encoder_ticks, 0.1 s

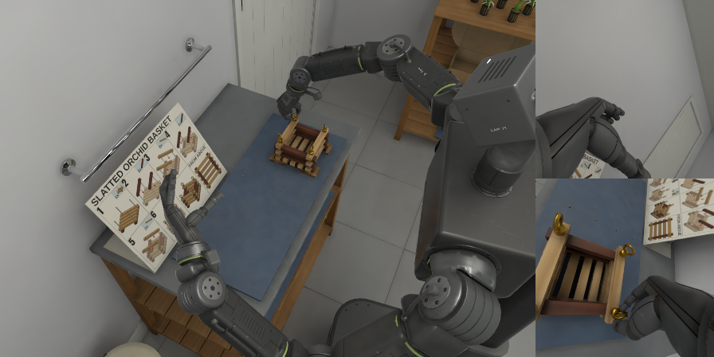R joints 77 60 -107 60 101 -48 -51, 526 -503 129, -19 -43 -88, 65 62 -44, 6, tips 13 26 104, 13 53 106, 5 36 62, -8 34 55, -18 32 50. L joints 32 22 -6 100 104 -45 28, 567 116 510, -7 -99 15, -95 2 -30, 81, tips 13 10 103, 18 -89 104, 3 -89 105, -11 -90 102, -24 -88 86. Torso joints 809. Base. Camera 280 551 1195, 19 -57 -80, -95 -30 0
2923,2727,835,2728,3199,1497,1462,6,13,26,104,13,53,106,5,36,62,-8,34,55,-18,32,50,2414,2303,1982,3181,3234,1539,2368,81,13,10,103,18,-89,104,3,-89,105,-11,-90,102,-24,-88,86,809,0,0,2048

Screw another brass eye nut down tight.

2959,2744,773,2759,3135,1559,1958,5,13,27,104,12,56,106,5,36,63,-9,34,56,-18,32,51,2414,2304,1982,3183,3234,1540,2370,81,13,10,103,18,-89,104,3,-89,105,-11,-90,102,-24,-88,86,808,0,0,2048
